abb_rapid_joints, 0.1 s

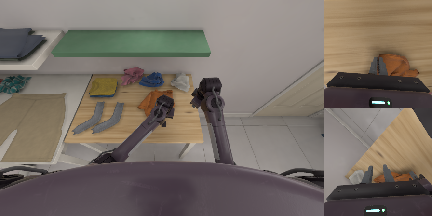R joints 5 2 -7 111 5 -100 -46, 503 -194 158, 25 0 -97, -73 66 -19, 30. L joints 14 -2 -41 83 14 -92 19, 470 -6 42, 13 6 -99, 14 99 8, 4. Torso joints 823. Base. Head 0 58. Camera 124 -1 719, 53 0 -85, 0 -100 0
T_ROB_R: MoveAbsJ [4.7,2.4,-7.3,110.8,5.1,-100.4,-46.3], vmax, fine, tool0;
T_ROB_R: g_MoveTo 29.8;
T_ROB_L: MoveAbsJ [14.0,-1.7,-41.2,83.3,13.7,-91.5,18.8], vmax, fine, tool0;
T_ROB_L: g_MoveTo 4.1;
Set_torso [822.7];
Set_base [0.0,0.0,0.0];
Set_head [-0.1,58.0];

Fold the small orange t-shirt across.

T_ROB_R: MoveAbsJ [4.8,2.4,-7.3,110.7,5.1,-100.4,-46.3], vmax, fine, tool0;
T_ROB_L: MoveAbsJ [10.7,2.1,-42.1,91.9,11.3,-93.2,15.3], vmax, fine, tool0;
T_ROB_L: g_MoveTo 6.1;
Set_base [-0.1,0.0,0.0];
